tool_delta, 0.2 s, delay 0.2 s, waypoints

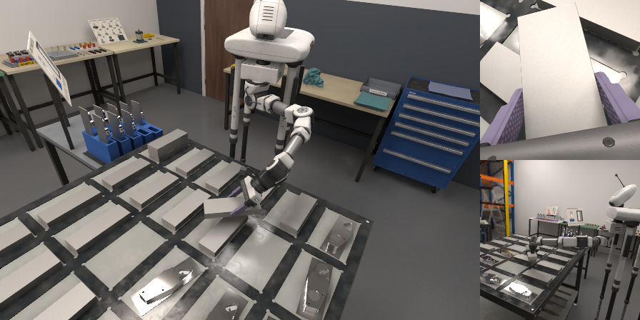R 17 732 729, -69 71 -12, -17 -1 98, 75. Base. Camera 820, 4 58 81, 100 -6 0

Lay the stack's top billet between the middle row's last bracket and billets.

R468428477525501475490 B501500500
